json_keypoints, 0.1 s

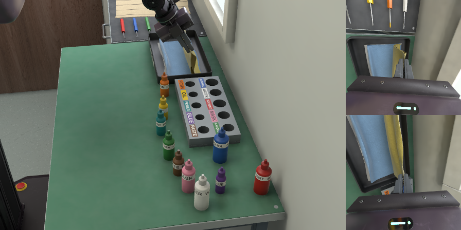R 592 98 907, 50 0 -87, 87 0 50, 2. L 593 298 906, 50 0 -87, 87 0 50, 2. Base. Camera 383 -1126 1610, 10 78 -62, 99 -13 -1
{"right": {"points": [532.2, 97.2, 1010.5, 582.7, 97.7, 901.0, 601.9, 97.7, 912.1]}, "left": {"points": [533.5, 298.0, 1010.6, 602.5, 297.6, 911.9, 583.3, 297.6, 900.9]}, "base": [0.0, 0.0, 0.000]}

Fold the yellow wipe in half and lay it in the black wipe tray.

{"right": {"points": [522.4, 97.8, 1001.4, 572.4, 98.3, 891.8, 592.4, 98.3, 903.3]}, "left": {"points": [524.4, 298.2, 1002.4, 593.9, 297.8, 903.9, 573.9, 297.8, 892.5]}, "base": [-0.1, -0.1, 0.000]}
